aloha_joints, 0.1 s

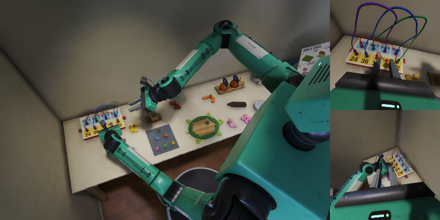R joints 86 26 -100 114 34 -49 -113, 589 68 366, 57 55 -61, 69 -72 0, 22. L joints 17 -6 3 80 25 -50 140, 730 139 114, 72 -38 -58, -47 -88 -1, 24. Torso joints 787. Base. Camera 217 380 1108, 28 -45 -85, -79 -61 6
[0.298, -0.099, 0.045, 1.394, 0.442, -0.872, 2.444, 0.22, 1.505, 0.459, -1.754, 1.988, 0.589, -0.857, -1.970, 0.20, 0.787, 0.000, 0.000, 0.000]

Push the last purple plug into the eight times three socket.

[0.198, -0.075, 0.068, 1.586, 0.465, -0.972, 2.457, 0.22, 1.507, 0.472, -1.746, 2.068, 0.570, -0.917, -1.933, 0.20, 0.787, 0.000, 0.000, -0.001]
